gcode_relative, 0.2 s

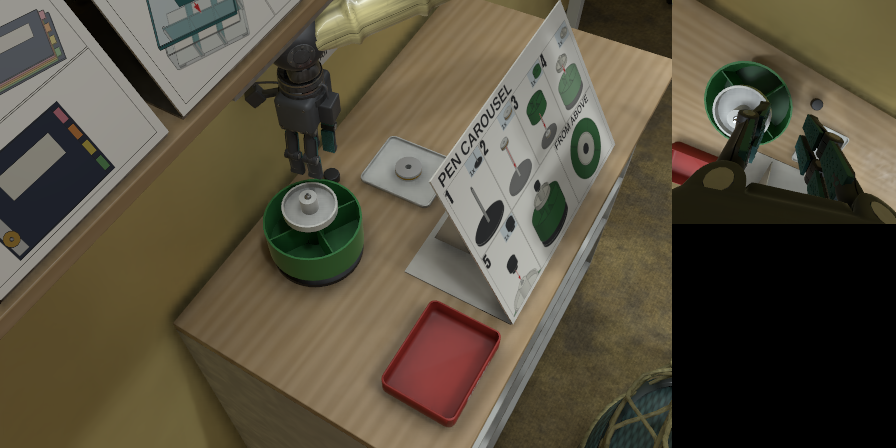R 831 140 175, 1 0 -100, 20 -98 0, 45. Camera 343 685 1001, 38 -44 -81, -83 -55 -9

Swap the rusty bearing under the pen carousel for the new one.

G91 G1 X-15.9 Y34.5 Z11.6 A-0.2 B0.0 C4.8 S44.8
